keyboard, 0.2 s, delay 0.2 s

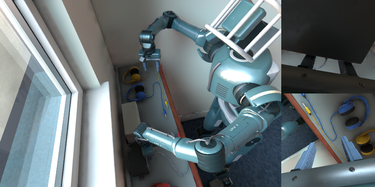R -60 764 864, -1 100 0, -98 -1 18, 58. L -110 939 442, 0 100 1, -15 -1 99, 44. Base. Camera 986, -12 74 66, 99 16 0

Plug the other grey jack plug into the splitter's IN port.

R> f1 s1 x14 L> r1
